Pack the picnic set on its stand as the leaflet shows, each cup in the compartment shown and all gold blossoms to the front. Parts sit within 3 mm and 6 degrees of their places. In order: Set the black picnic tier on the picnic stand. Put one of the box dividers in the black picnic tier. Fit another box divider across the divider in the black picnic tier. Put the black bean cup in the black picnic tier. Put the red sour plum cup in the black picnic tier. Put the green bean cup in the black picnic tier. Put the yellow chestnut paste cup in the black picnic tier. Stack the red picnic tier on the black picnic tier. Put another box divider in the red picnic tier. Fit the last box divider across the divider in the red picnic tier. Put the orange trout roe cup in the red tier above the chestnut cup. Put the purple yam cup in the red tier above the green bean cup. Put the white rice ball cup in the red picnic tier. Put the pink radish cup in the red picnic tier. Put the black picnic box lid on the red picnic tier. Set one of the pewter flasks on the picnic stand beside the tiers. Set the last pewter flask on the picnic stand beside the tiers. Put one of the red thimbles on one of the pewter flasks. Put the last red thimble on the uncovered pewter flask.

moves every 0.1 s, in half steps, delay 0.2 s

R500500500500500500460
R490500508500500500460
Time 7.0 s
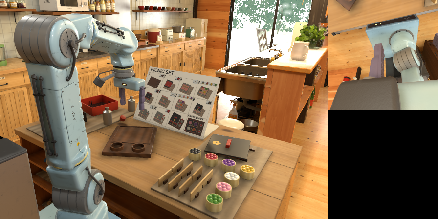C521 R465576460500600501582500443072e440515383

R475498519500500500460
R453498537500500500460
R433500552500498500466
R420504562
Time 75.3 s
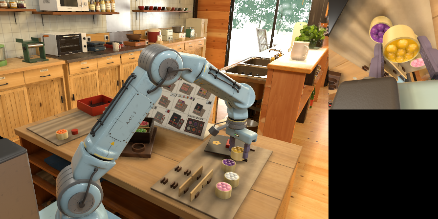C521 R561616456501600500558499419049e495532421

R411480550
R413484550500496502500
R411486550
R411488548500498500500
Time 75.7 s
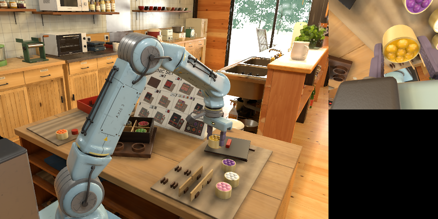C521 R539610468501600500560500420049e479525422

R413492548500498500500
R413494548
R411494550500498500500
R409494549500496500500
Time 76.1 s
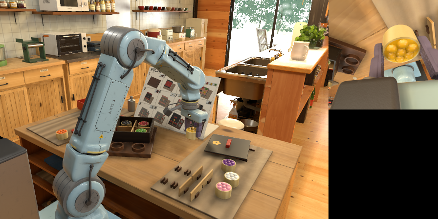C521 R521608477501600500561500421049e471522423

R413498548
R413500550500498502500e484498512
R411500550
R411502548500496500500
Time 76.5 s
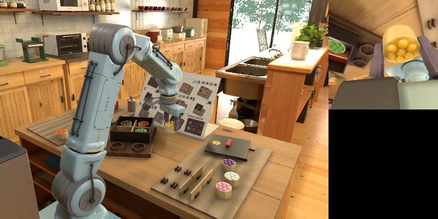C521 R499607489500600500562500422049e463520425

R411504548
R413506550500498500500
R411508550500498500500
R411510550500498500500
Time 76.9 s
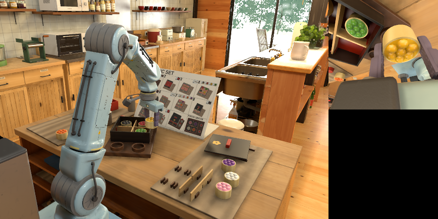C521 R481607498500600500564500423049e460521428

R415512548500498500500
R421516544
R435518536
R455518525
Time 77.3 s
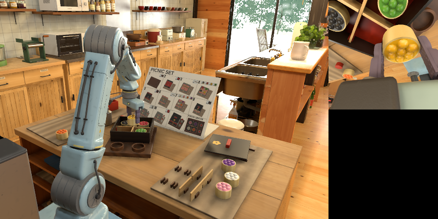C521 R459610510500600500565500424049e455524438

R474516515
R488508506
hold
R500500500
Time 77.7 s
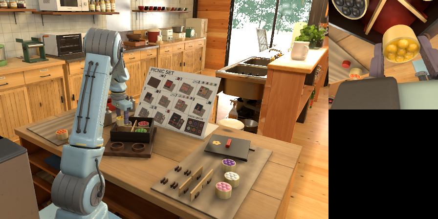C521 R451613515500600500565500424049e454526442

hold
R500502500
R502512500
R502528502502498500500
R502542502
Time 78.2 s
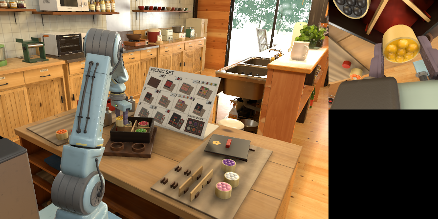C521 R450614515500600500565500424049e454526443

R502548500500500500500
R500546500
R500536500
R500524500
